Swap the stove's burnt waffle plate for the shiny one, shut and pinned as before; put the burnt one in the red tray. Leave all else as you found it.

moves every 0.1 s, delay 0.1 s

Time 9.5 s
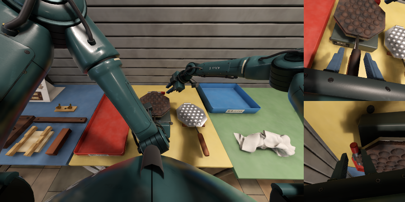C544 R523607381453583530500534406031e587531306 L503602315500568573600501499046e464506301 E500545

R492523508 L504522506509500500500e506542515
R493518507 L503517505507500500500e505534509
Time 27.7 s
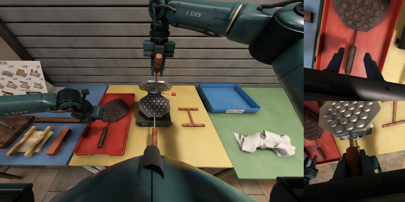C545 R504560347498600491600502499026e566511306 L434609324500596530600501499046e374534268 E500545

R498516480513500499500
R500523474517500500500e525492493
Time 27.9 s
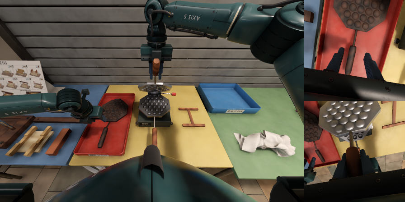C544 R503563344500600498600500499026e570510306 L434609324500596530600501499046e374534268 E500545

R501528473518500500500e520493493
R501530475518500499500e512494494
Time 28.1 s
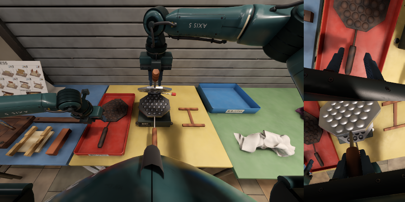C544 R503568337499599512600501499026e575509304 L434609324500595530600501499046e374535268 E500545

R501534478518500499500e504496497
R501535480518501500500e497498500
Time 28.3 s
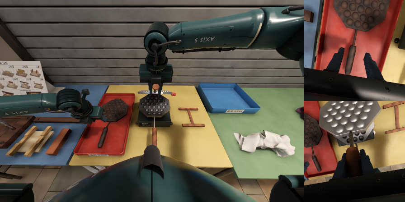C544 R503575331500597525600500500026e576507303 L434609324500596530600501499046e374534268 E500545

R501536483518501500500e490501503
R501537485518501499500e481506507
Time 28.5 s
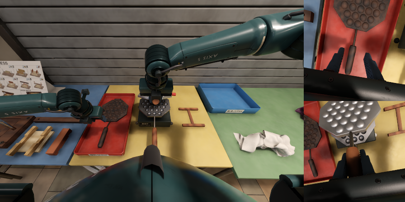C544 R503583327499592538600501500026e574508304 L434609324500595530600501499046e374535268 E500545

R501538488518501499500e473512510
R502539491518501499500
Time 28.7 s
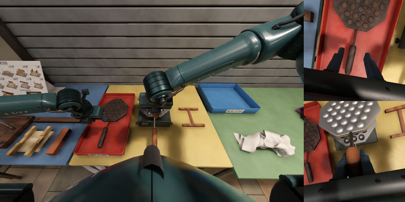C544 R503591323499586551600501500026e569510306 L434609324500595530600501499046e374534268 E500545

R502538494517501499500
R501534497515501499500
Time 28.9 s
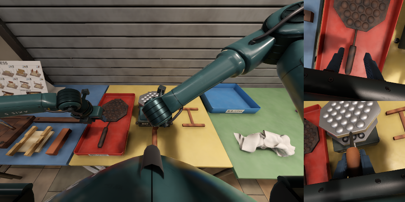C544 R503599320499578562600501500026e561516309 L434609324500595530600501499046e374534268 E500545

R501526500511501500500
R501518501508501500500
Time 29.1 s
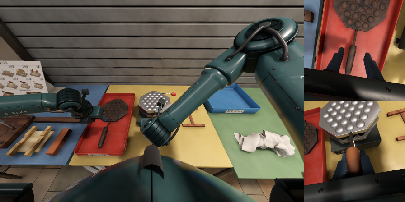C544 R503606319499571570600501500026e555521310 L434609324500595530600501499046e374534268 E500545

R502514503506501500500
R502512503503501499520
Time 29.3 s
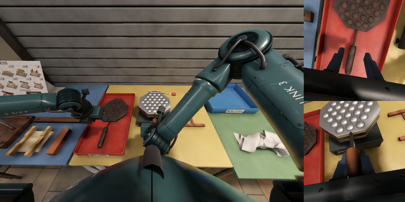C544 R503609318499567574600501500026e551525310 L434609324500595530600501499046e374534268 E500545

hold
hold
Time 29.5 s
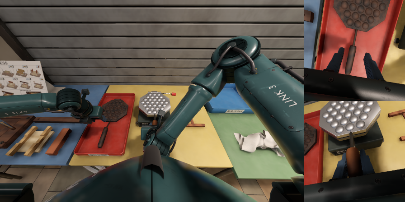C544 R503611319500566575600501500032e551526311 L434609324500595530600501499046e374534268 E500545

hold
R500501499
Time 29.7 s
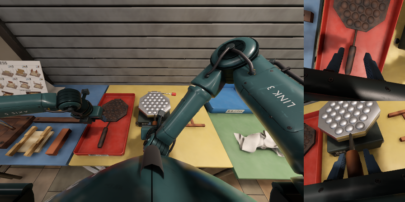C545 R503612319500566575600500499046e551526310 L434609324500596530600501499046e374534268 E500545

hold
hold
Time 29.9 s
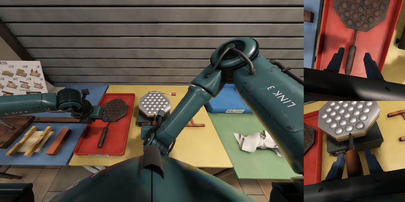C544 R503612319500566575600500499046e551526310 L434609324500596530600501499046e374534268 E500545

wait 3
R500501500
hold
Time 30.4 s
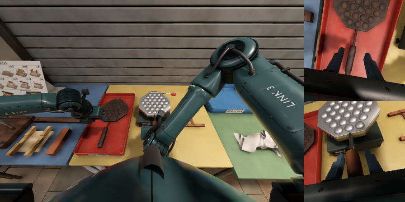C544 R503612319500566575600500499046e551526311 L434609324500596530600501499046e374534268 E500545

hold
hold
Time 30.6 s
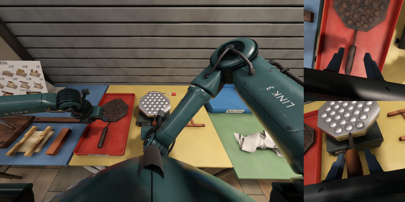C544 R503612319500566575600500499046e551526311 L434609324500596530600501499046e374534268 E500545

R500491499498500501500
R501480500495500501500
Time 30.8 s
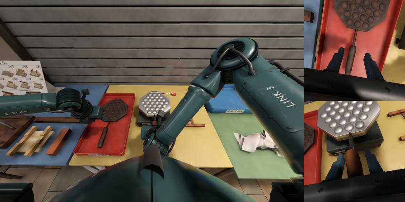C545 R503611318500567574600501499046e552525310 L434609324500596530600501499046e374534268 E500545

R504467505492500500500
R507460509489501501493
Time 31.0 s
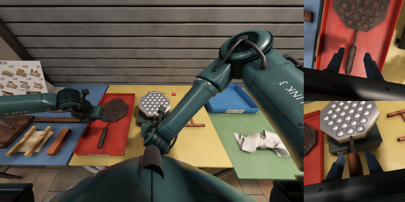C544 R504604320500572570600501499046e558518309 L434609324500596530600501499046e374534268 E500545

R509469511489505506500
R511483513491509510500
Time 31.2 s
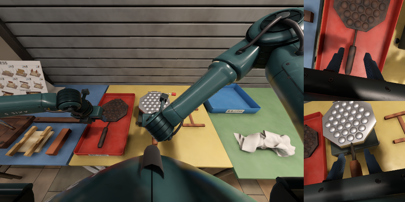C544 R506596322499577563600504496039e567512307 L434609324500595530600501499046e374534268 E500545

R514493516493511512493
R516497518493512513500
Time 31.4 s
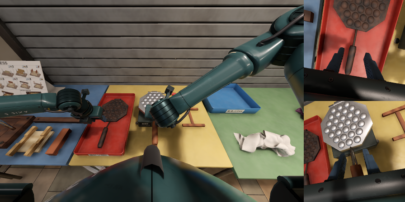C544 R509594326497581559598513487032e575512305 L434609324500596530600501499046e374534268 E500545

R517499520493512513500
R518499521493512513500
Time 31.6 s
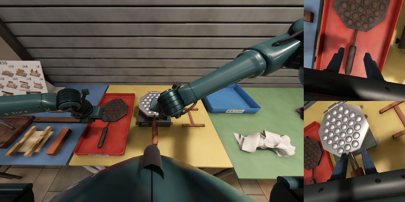C544 R513594330495584555595521477032e584514303 L434609324500596530600501499046e374534268 E500545

R518499521493511513500
R518499521493511513500
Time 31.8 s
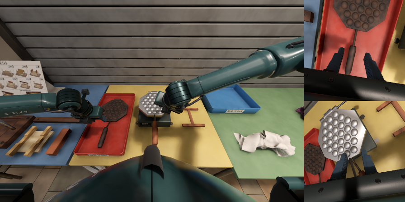C544 R517593335491586550590529467032e591516301 L434609324500596530600501499046e374534268 E500545

R518500521493512512500
R517500521493512512500
